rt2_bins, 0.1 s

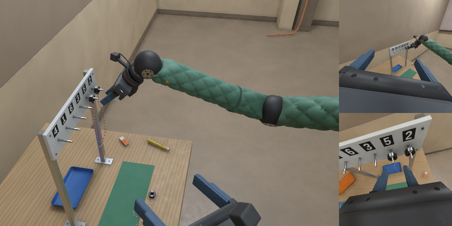R 1037 -351 440, 72 6 -69, 7 -100 -1, 43. L 683 144 668, 80 -60 -7, -60 -76 -26, 110. Camera 617 432 1077, 19 -75 -63, -97 -25 0

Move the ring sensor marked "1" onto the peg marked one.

0 129 129 128 128 128 128 156 128 128 128 128 128 128 0
